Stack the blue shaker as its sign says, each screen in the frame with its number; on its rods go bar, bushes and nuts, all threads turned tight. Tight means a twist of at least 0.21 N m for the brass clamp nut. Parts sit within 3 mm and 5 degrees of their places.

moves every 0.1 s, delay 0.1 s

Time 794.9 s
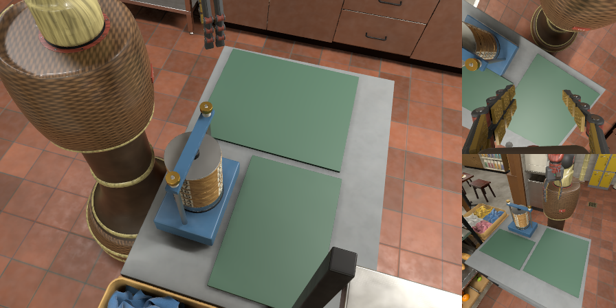C557 R482643433500600500470500595080e403507450

R498499500
R498499499
R498499499
R498499499
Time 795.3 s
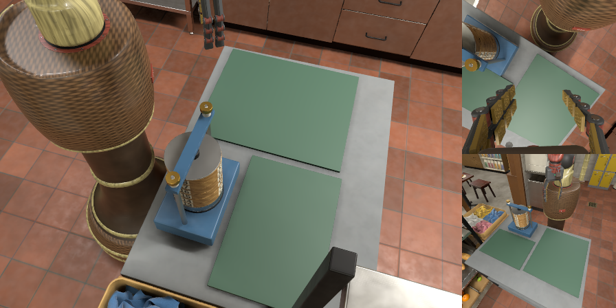C557 R481643432500600500470500596080e403507450

hold
hold
hold
hold
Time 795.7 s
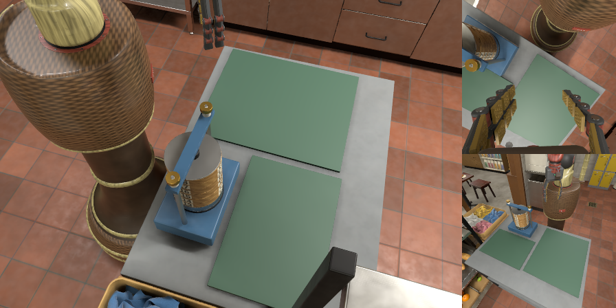C557 R481643432500600500470500595080e403507450

hold
hold
hold
hold
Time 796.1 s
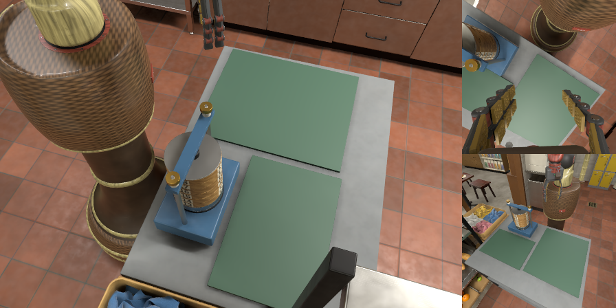C557 R481643432500600500470500595080e403507450

done
